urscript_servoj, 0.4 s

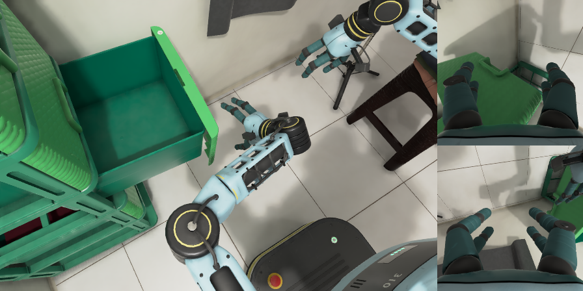R joints 85 49 -66 89 90 -90 -44, 561 -210 644, 22 27 -94, 8 95 29, 59, tips 18 -38 131, 19 38 131, -19 38 131, -19 -39 131. L joints 83 11 -97 91 39 -89 85, 569 14 514, 67 20 -71, -74 7 -67, 112, tips 19 66 131, 19 -66 131, -19 -66 131, -19 66 131. Torso joints 270. Camera 288 244 1245, 32 -19 -93, -51 -86 0
servoj([1.4766, 0.8552, -1.1494, 1.5557, 1.5742, -1.5709, -0.7709]) # right
rq_move(120) # right
set_thumb([0.018, -0.038, 0.131]) # right
set_index([0.019, 0.038, 0.131]) # right
set_middle([-0.019, 0.038, 0.131]) # right
set_ring([-0.019, -0.039, 0.131]) # right
servoj([1.4490, 0.1989, -1.6979, 1.5879, 0.6750, -1.5456, 1.4798]) # left
rq_move(0) # left
set_thumb([0.019, 0.066, 0.131]) # left
set_index([0.019, -0.066, 0.131]) # left
set_middle([-0.019, -0.066, 0.131]) # left
set_ring([-0.019, 0.066, 0.131]) # left
set_torso([0.270])

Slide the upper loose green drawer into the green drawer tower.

servoj([1.4739, 0.8672, -1.1466, 1.5550, 1.5808, -1.5766, -0.7808]) # right
rq_move(119) # right
set_middle([-0.019, 0.039, 0.131]) # right
set_ring([-0.019, -0.038, 0.131]) # right
servoj([1.4654, 0.0683, -1.7211, 1.2022, 0.5541, -1.3724, 1.3738]) # left
